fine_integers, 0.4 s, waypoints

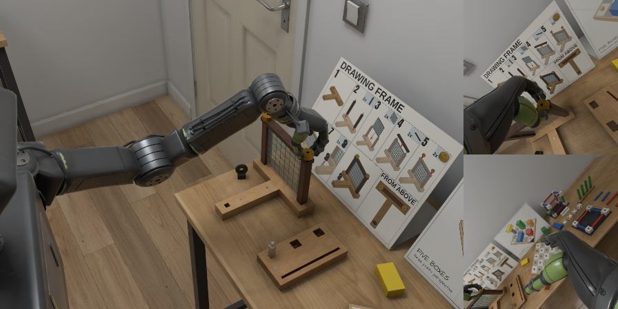R 469 -267 349, 46 81 -37, 78 -57 -26, 96, tips 15 -12 123, 21 106 124, 4 106 125, -13 107 122, -28 104 102. L 668 295 198, -1 0 -100, -99 -14 0, 22, tips 17 -29 124, 23 -66 125, 6 -66 125, -10 -40 60, -21 -40 54. Base. Camera 199 -535 1052, 24 70 -68, 94 -33 -1
46940,-26727,34922,-19879,-7970,-11429,9600,1494,-1204,12306,2112,10565,12424,395,10632,12532,-1255,10668,12163,-2815,10436,10223,66802,29478,19831,23750,-20550,-91,2212,1662,-2909,12365,2331,-6595,12456,580,-6648,12491,-955,-4039,5986,-2103,-3960,5409,0,0,0

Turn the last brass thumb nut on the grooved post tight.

46982,-26686,34903,-19888,-7981,-11433,9600,1492,-1200,12307,2113,10562,12425,393,10631,12533,-1256,10666,12164,-2815,10434,10224,66916,29423,19893,17067,-26307,82,2085,1648,-2791,12366,2333,-6679,12462,576,-6744,12490,-952,-4040,5990,-2107,-3956,5398,4,2,0
